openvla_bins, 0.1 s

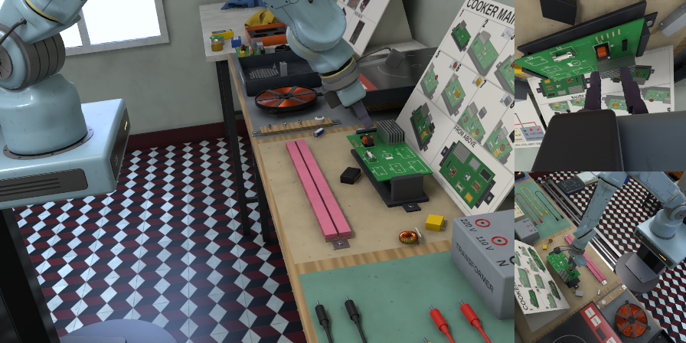R 195 -92 963, 52 74 44, -7 -47 88, 26. Camera 469, -10 -89 -45

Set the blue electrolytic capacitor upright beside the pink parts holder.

123 127 136 146 146 141 92
